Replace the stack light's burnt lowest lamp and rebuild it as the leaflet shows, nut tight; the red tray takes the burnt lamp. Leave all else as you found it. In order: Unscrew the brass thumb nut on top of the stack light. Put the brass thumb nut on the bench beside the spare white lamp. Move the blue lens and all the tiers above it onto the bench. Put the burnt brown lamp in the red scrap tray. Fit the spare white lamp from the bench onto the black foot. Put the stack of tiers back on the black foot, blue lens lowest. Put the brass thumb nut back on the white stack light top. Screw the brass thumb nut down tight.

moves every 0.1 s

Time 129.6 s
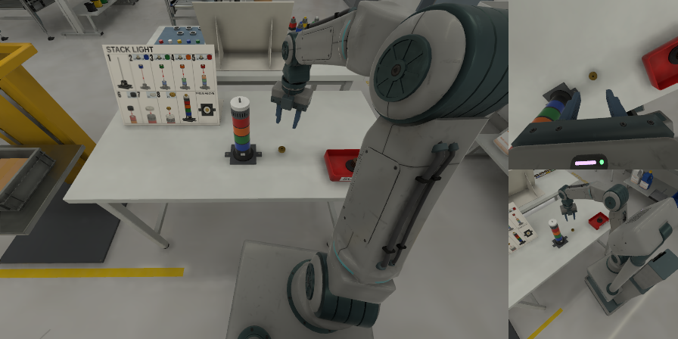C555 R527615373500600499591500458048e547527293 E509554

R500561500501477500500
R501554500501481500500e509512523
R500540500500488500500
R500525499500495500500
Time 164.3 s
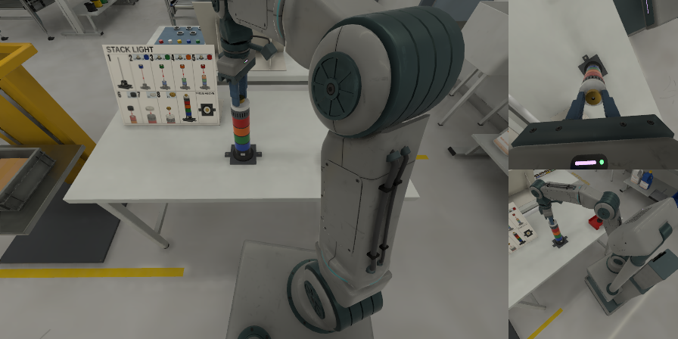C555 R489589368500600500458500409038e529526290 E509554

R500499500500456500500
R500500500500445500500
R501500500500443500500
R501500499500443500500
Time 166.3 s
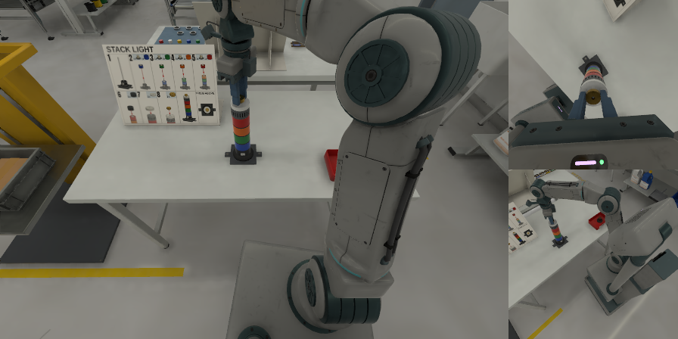C555 R489589368500600500548500588026e538527295 E509554

R500500500500557499500
R500500500500557500500
R500500500500558500490
R500500500500558500500
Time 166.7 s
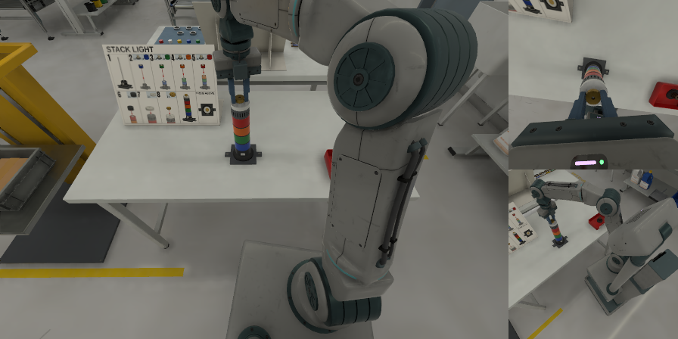C555 R489589368500600500599500515026e535527293 E509554

R500500500500558500500
R500500500500557500500
R500500500500555500490
R500500500500479500500
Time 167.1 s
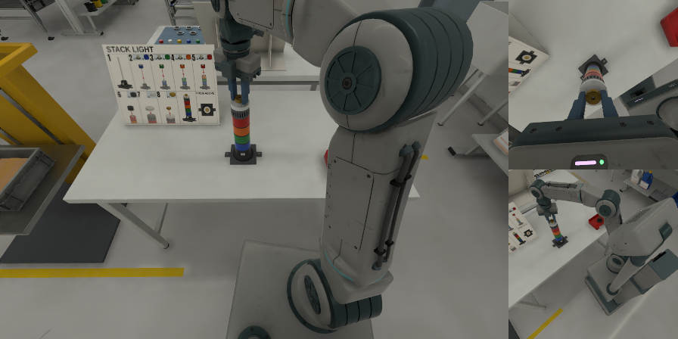C555 R489589368500600500579500439027e533527292 E509554

hold
hold
hold
hold
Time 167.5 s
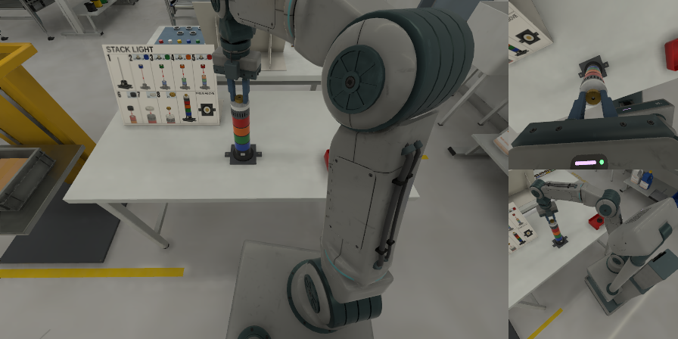C555 R489589368500600500596500472027e534527292 E509554

R500500500500500500523
hold
hold
hold
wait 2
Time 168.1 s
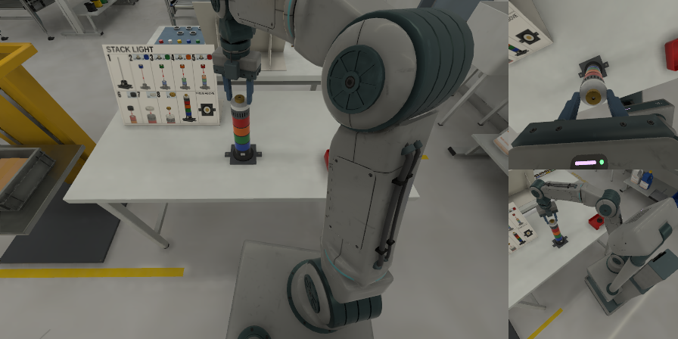C555 R489589368500600500596500472050e534527292 E509554

R501485498
R503471494500500500540
R509465483
R516469472
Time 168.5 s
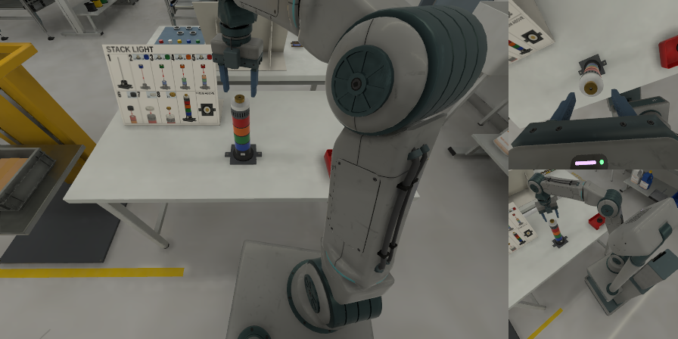C555 R491580365500600500596500472083e534525289 E509554

R520476463
R521483461
R517490469
R512494480
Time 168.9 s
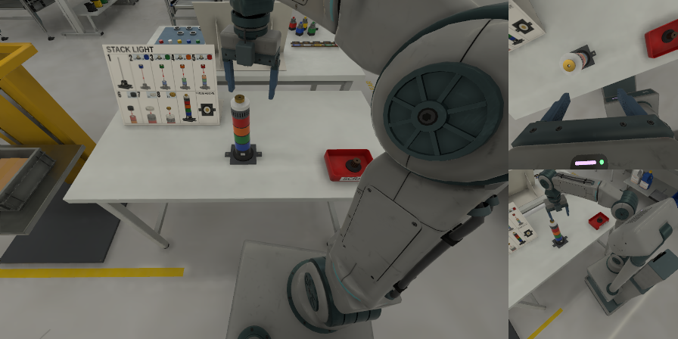C555 R499572351500600501596500472090e538520273 E509554

R505498491
hold
hold
hold
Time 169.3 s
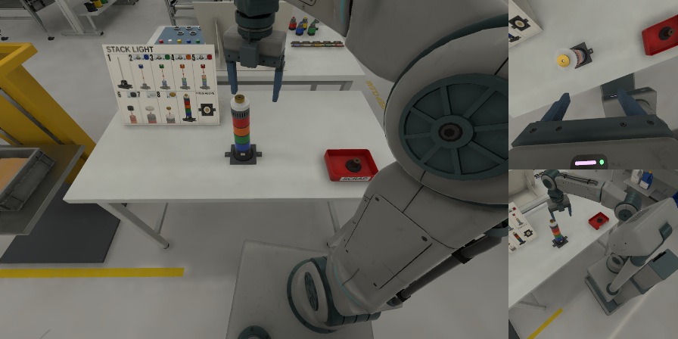C555 R500572349500600500596500472090e539520270 E509554

R500499500
hold
hold
hold
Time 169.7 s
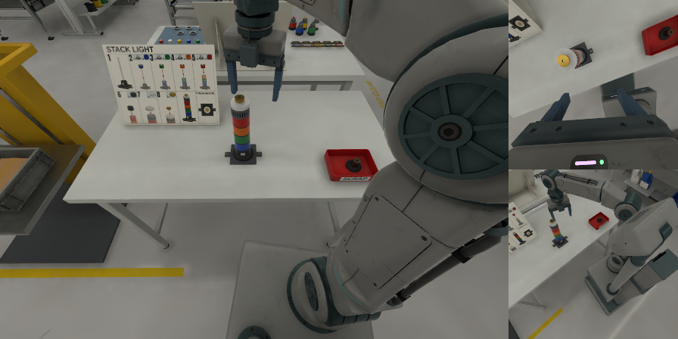C555 R500571349501600500596500472090e539520270 E509554

hold
hold
hold
hold
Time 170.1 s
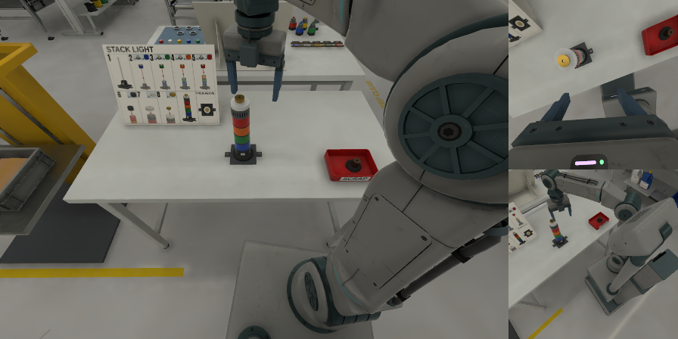C555 R500571349501600500596500472090e539520270 E509554

hold
hold
hold
hold
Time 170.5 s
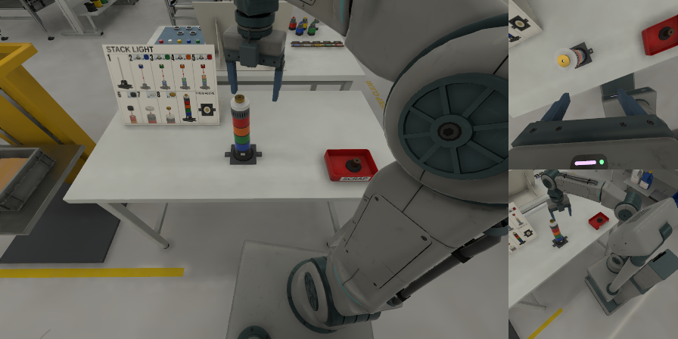C555 R500571349501600500596500472090e539520270 E509554

done
